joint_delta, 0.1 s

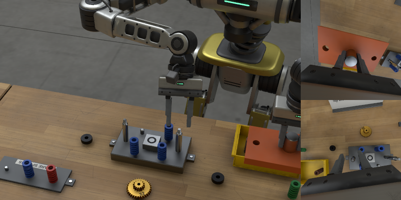R joints 89 30 -88 113 -115 80 -113, 465 -39 154, 43 14 -89, 30 -95 -1, 42. L joints 116 47 -114 95 -73 84 52, 470 247 192, -1 0 -100, 15 -99 0, 32. Torso joints 385. Base. Camera 1308 252 972, -70 -31 -64, -40 92 -1

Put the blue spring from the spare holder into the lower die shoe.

R499566501472505484458500 L506500503501503506502468
